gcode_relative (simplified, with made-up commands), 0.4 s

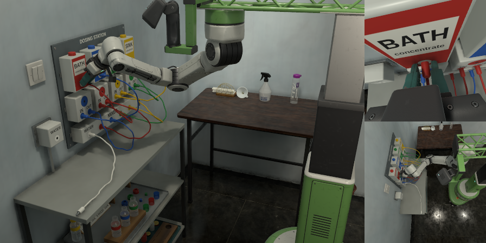R 936 49 364, 71 -1 -70, -1 -100 0, 23. Base. Camera -61 1290 842, 37 -84 -40, -92 -39 -2

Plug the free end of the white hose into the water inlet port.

G91 G1 X-50.4 Y2.7 Z47.3 A0.4 B4.2 C5.3 S23.4
